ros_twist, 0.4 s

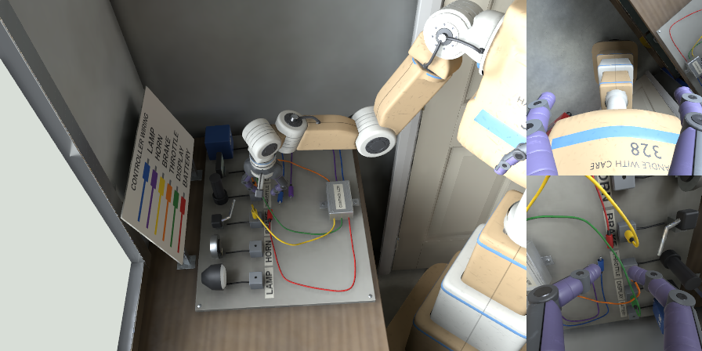R 314 -572 1033, -6 -15 -99, 50 -86 10, 28, tips 0 -23 146, 0 22 146. L 284 -3 1446, 0 0 -100, 0 -100 0, 126, tips 0 75 146, 0 -74 147. Base. Camera 851 -1 2090, -42 -45 -79, -63 77 -10

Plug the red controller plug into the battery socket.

right_twist: {linear: {x: 0.003, y: 0.000, z: -0.020}, angular: {x: 0.11, y: 0.20, z: 0.22}}
right_gripper: {position: 0.028}
right_thumb: {thumb_x: 0.000, thumb_y: 0.000, thumb_z: 0.000}
right_index: {index_x: 0.000, index_y: 0.000, index_z: 0.000}
left_twist: {linear: {x: -0.001, y: 0.000, z: 0.000}, angular: {x: 0.00, y: 0.00, z: 0.00}}
left_gripper: {position: 0.126}
left_thumb: {thumb_x: 0.000, thumb_y: 0.000, thumb_z: 0.000}
left_index: {index_x: 0.000, index_y: 0.000, index_z: 0.000}
cmd_vel: {linear: {x: 0.000, y: 0.000}, angular: {z: 0.000}}
